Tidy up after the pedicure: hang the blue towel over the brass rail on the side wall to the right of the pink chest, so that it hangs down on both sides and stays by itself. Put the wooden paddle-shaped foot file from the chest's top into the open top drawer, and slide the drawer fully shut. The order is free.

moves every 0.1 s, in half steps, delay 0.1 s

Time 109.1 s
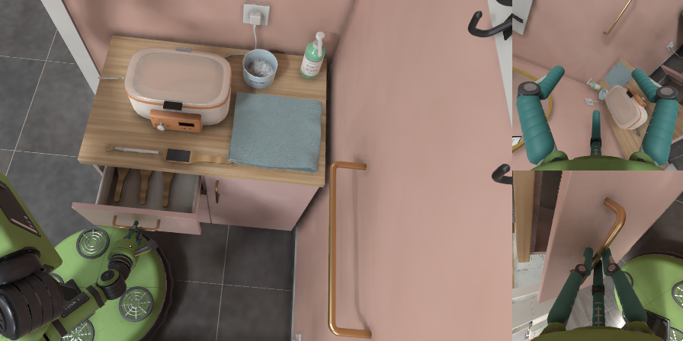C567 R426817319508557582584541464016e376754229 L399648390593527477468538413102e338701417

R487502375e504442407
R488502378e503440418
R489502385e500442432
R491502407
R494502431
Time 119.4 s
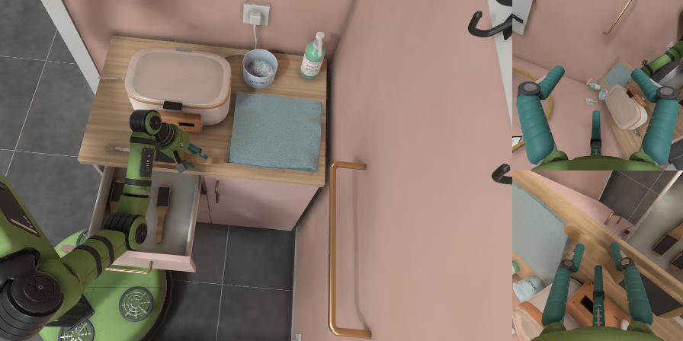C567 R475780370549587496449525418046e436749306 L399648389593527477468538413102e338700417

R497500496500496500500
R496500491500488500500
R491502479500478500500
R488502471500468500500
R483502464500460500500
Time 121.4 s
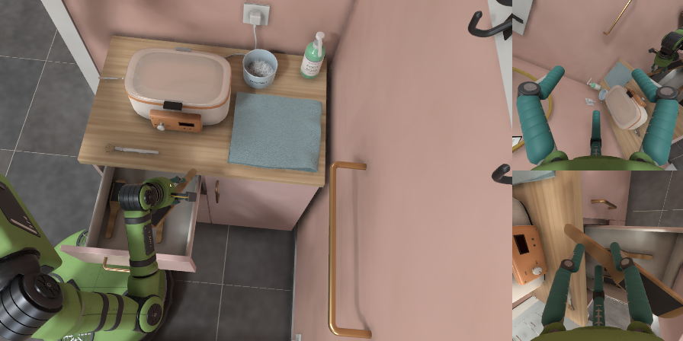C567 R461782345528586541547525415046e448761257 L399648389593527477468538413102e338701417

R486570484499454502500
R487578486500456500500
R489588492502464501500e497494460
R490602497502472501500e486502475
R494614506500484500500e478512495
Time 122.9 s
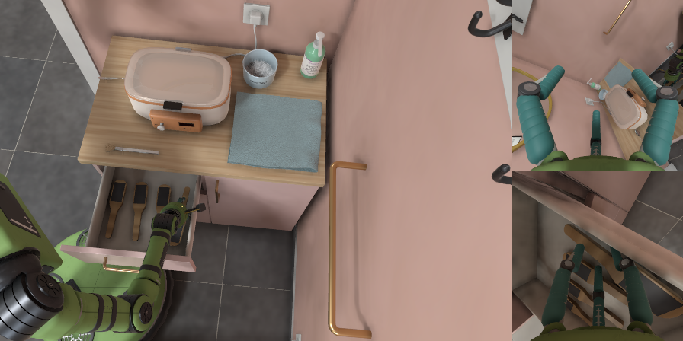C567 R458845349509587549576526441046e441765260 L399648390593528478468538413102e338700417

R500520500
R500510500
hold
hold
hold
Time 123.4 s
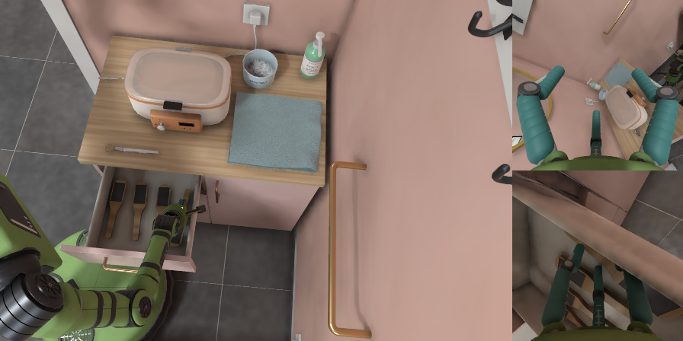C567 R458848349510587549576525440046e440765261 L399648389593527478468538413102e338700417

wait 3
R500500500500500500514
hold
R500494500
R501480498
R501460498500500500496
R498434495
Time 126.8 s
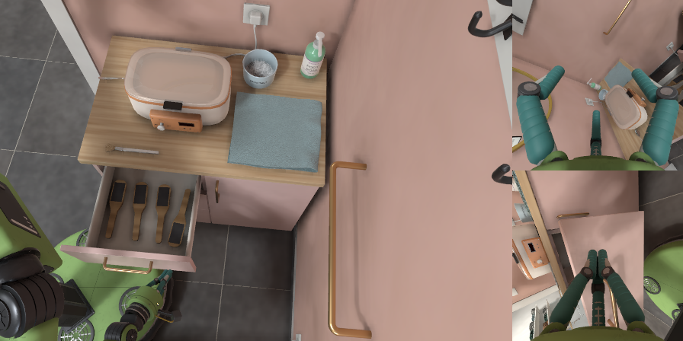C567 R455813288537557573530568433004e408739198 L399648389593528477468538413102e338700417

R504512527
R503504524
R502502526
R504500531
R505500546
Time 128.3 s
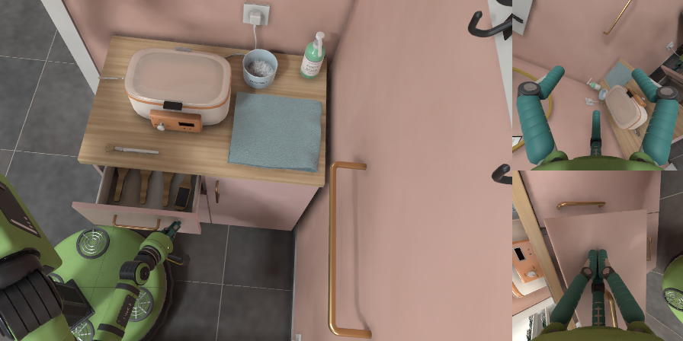C567 R459816328538558572529567432003e420761223 L399648389593528478468538413102e338700417

R510498612
R511500606
R509500598
R507500583
R507500567
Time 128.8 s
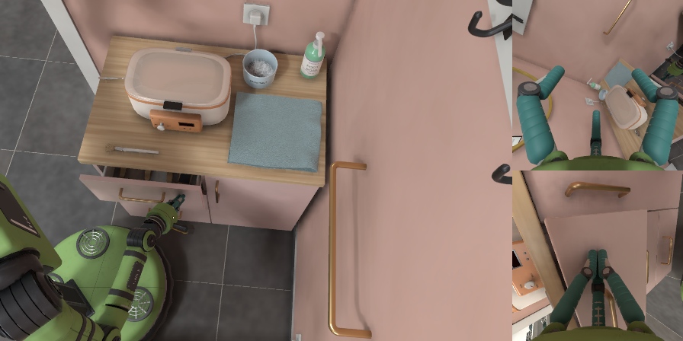C567 R461816351538557573529567432003e423768243 L398648389594528478468538413102e338700417

R505500550
R503500536
R501500523
R500500516
hold
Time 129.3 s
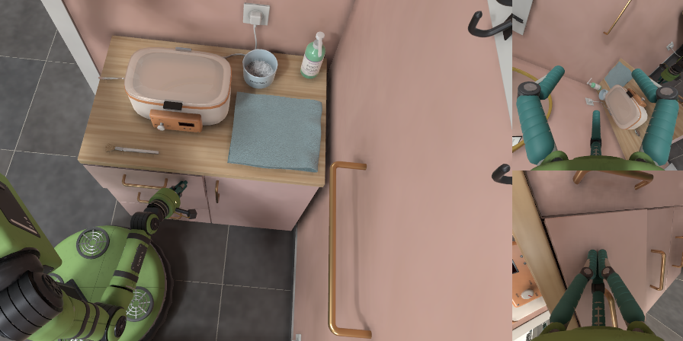C567 R462816361538557573529567432003e425769253 L399648389593528478468538413102e338700417

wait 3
R501500503
R500500504
hold
R500500504
R500500504
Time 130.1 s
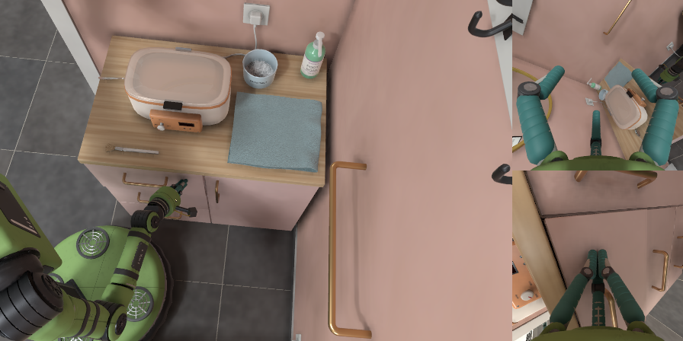C567 R462816363538557573529567432003e425769254 L399648389593527478468538413102e338700417

hold
R500500504
R500500504
hold
R500500504
R500500504
R501500507
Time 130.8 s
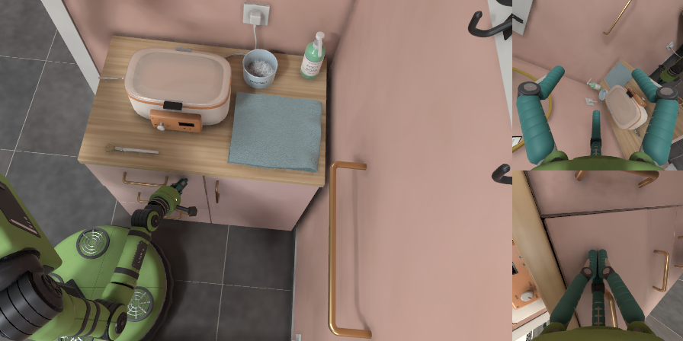C567 R462816363538557573529567432003e425769255 L399648389593527478468538413102e338700417

hold
hold
R500500504
hold
R500500504
R500500504
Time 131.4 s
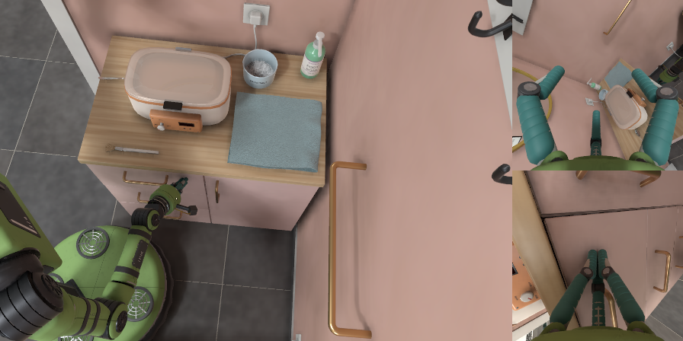C567 R462816364538557573529567432003e425769256 L399648389593527478468538413102e338700417

hold
R500500504
R500500504
hold
R501500507
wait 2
R499500502
hold
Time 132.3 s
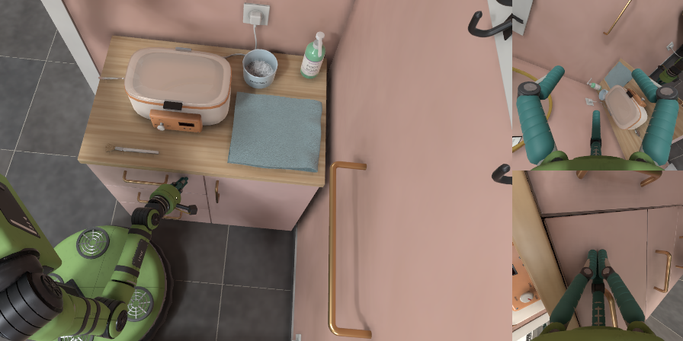C567 R462816364538558573529567432003e425769256 L398648389593527478468538413102e338700417

hold
hold
hold
hold
R499496488
R501490473
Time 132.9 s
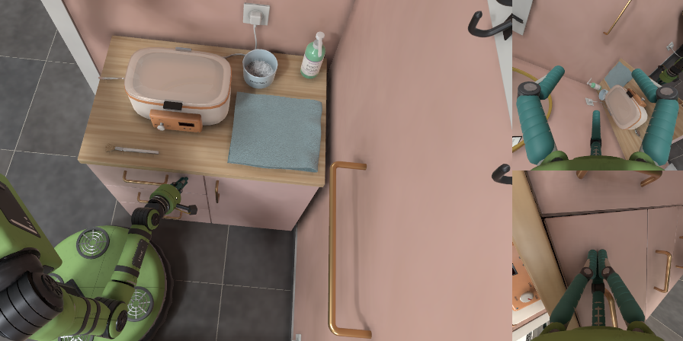C567 R462816364538557573529567432003e425769256 L399648389593528478468538413102e338700417

R503478447497500496500
R507462431497498494519
R515442433491496486500
R524422447486494479533
R531406464481494472500
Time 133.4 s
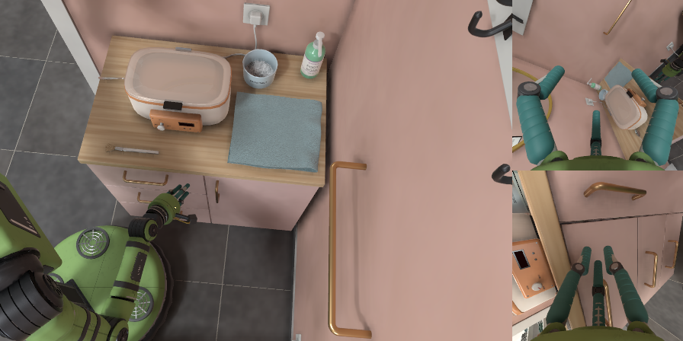C567 R464807353540558571535562430034e429767243 L399648389593527477468538413102e338701417

R536396479479492466527e545484488
R545398492479494468500
R553406508481498472519
R565422530486506479500
R579440551491514486511
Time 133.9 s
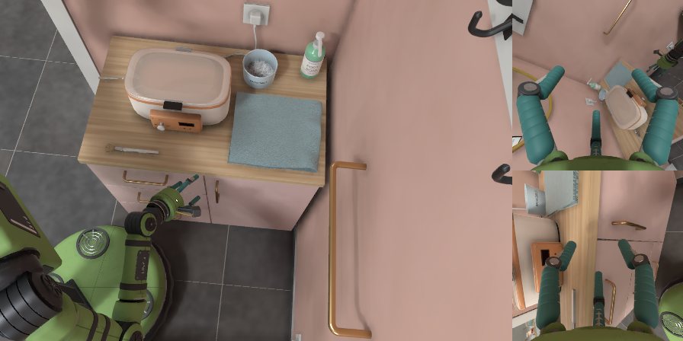C567 R474787351550558565548544424071e439764246 L399648389594527478468538413102e338701417

R588454568497520494500
R595460576498522499512
R596462579500524500500e527484619
R596464579500524500511e524476620
R591474576500522500500
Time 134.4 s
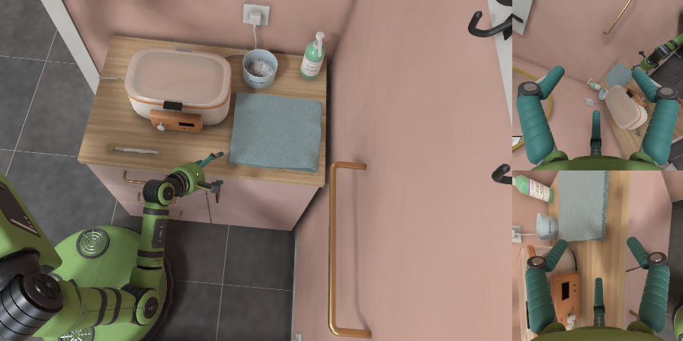C567 R493778367561557555537541417101e445762269 L399648389593528478468538413102e338700417

R585484570500518500500
R573500559500514500500
R561514546
R544520533
R530520521
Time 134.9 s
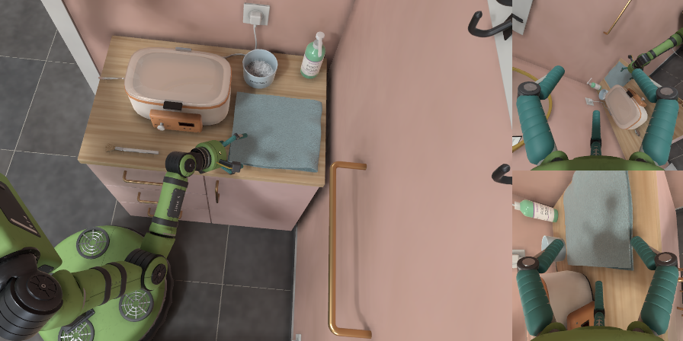C567 R507778378565558549529541413102e449756283 L399648390594528478468538413102e338700417

hold
hold
R502502501
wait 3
R499510502
R496520503
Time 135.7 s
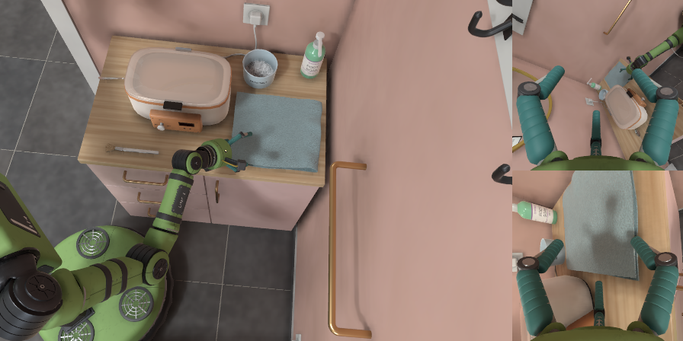C567 R510780380566558549529541413102e450754286 L399648389593527478468538413102e338700417

R496530503
R496532503
R499528502
R497522501500500500487
R496514498
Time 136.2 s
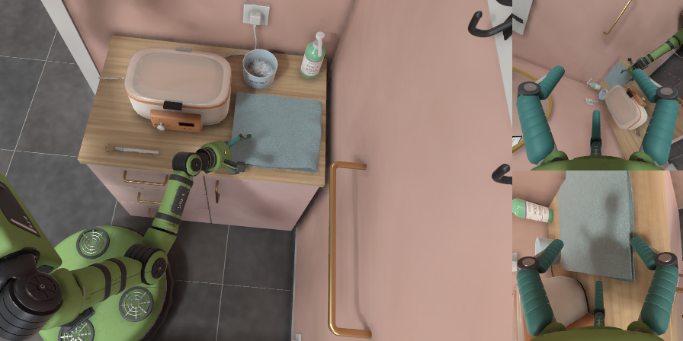C567 R509785381566558549529541413102e449755287 L399648389593528478468538413102e338700417

R493506496500500500477
R493502496
R494502494500500500490
R494504494500500500490
R494504494500500500490
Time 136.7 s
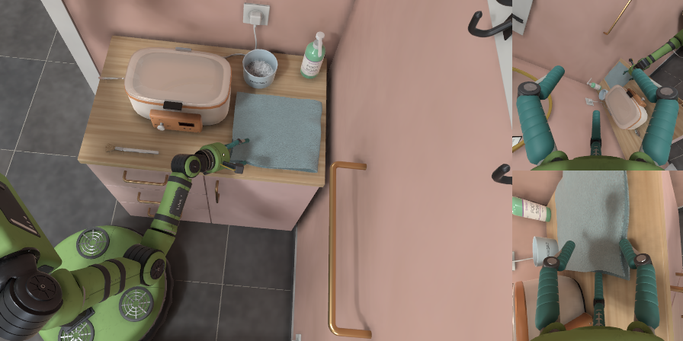C567 R508787380566557549529541413067e448756286 L399648389593527478468538413102e338700417

R496504495500500500490
R496504495500500500490
R496504498500500500490
R496504498500500500490
R498504499
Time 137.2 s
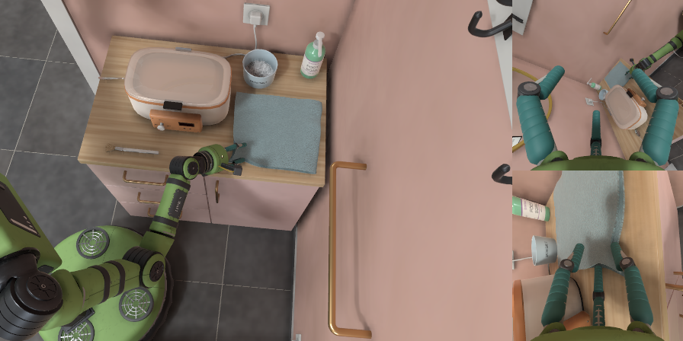C567 R507787379566557549529541413044e448756285 L399648389593527478468538413102e338700417

hold
hold
R500502500500500500490
R500502500500500500490
R498500499500500500494
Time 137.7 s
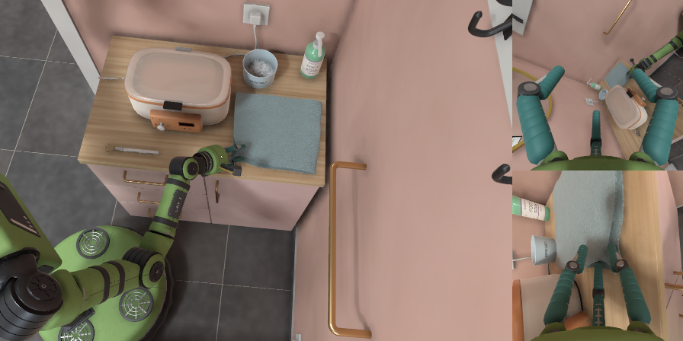C567 R507788379566557549529541413029e447757285 L399648389593527478468538413102e338700417

R498500499
R500500500500500500490
R500500500
R502498501500500500493
R502494501500500500494
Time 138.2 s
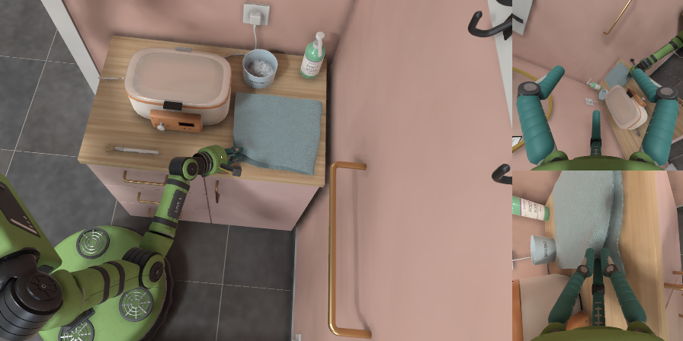C567 R507788379566557549529541413009e447757285 L399648389593527478468538413102e338700417

R502494501
R502496501
R502498501
hold
hold
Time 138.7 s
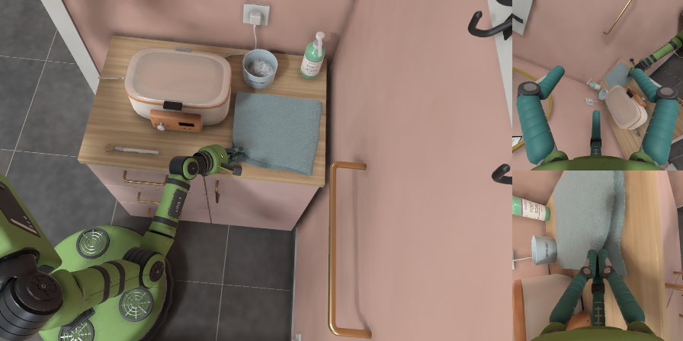C567 R507787379566557549529541413005e448756285 L399648389593527478468538413102e338700417

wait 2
R500492500
R500482500
R502462501
R505444503500502500500
R514424508501504498500
R521410511501506498500e515478526
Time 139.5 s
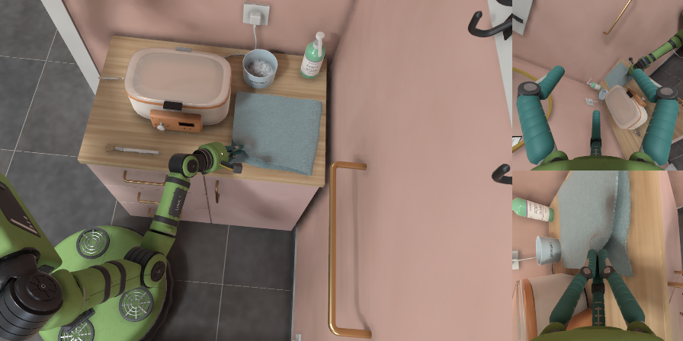C567 R507782379566557549529541413005e449756285 L399648389593527478468538413102e338700417

R527398517502506496500
R531392519502508496500
R533386520504508497500
R533382520505508496500
R529374518503506495500
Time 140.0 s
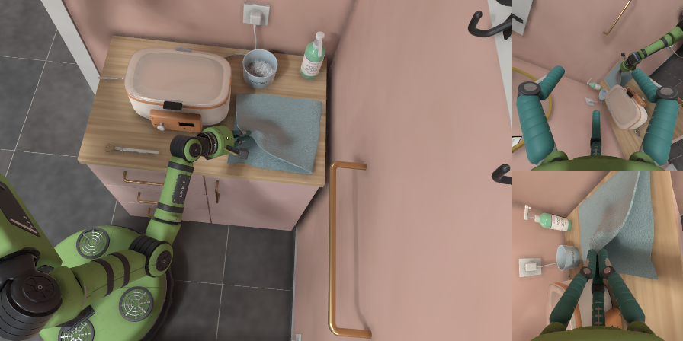C567 R514759383569555546525542413005e455747294 L399648389593527478468538413102e338700417

R526370519504506493500
R523364517504504493500
R522362519504504493500
R521360516504504493500
R521360516504502493500e518424546
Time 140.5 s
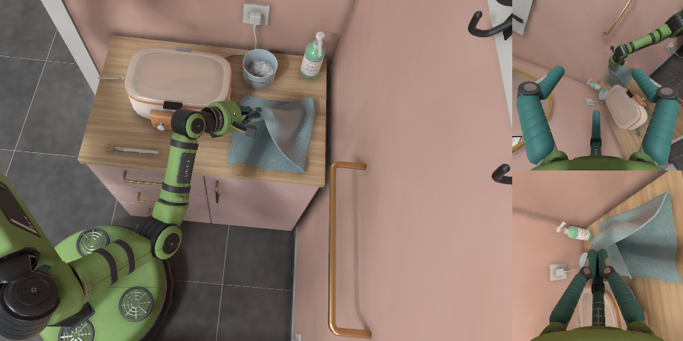C567 R519732387574551545524543413005e461733302 L399648389594527478468538413102e338700417

R519360515506502494500
R516358513506502494500
R510358510506502492500
R508356506505502491500
R507358504506500489500
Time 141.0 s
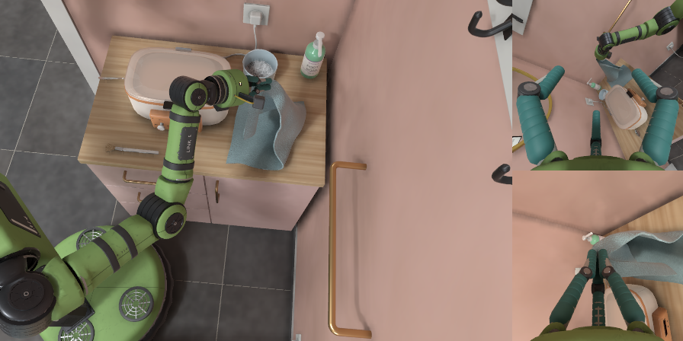C567 R522705389576546545524545414005e463720309 L399648390593527478468538413102e338700417

R505358503505500491500
R503362504505500491500
R503370504505500491500
R503394504504500493500
R502424501503500495500
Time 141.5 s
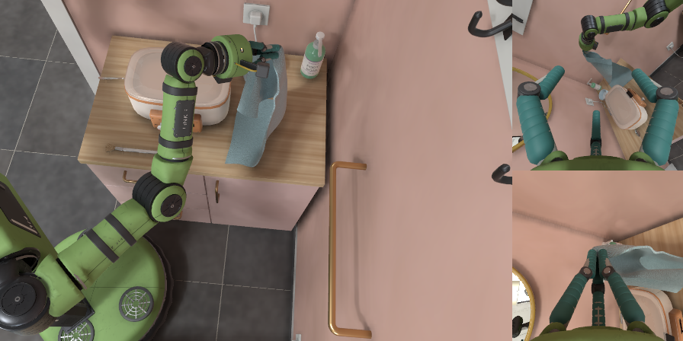C567 R524676390579540547527546415005e464700314 L399648389594527478468538413102e338700417

R500458500
hold
hold
hold
hold
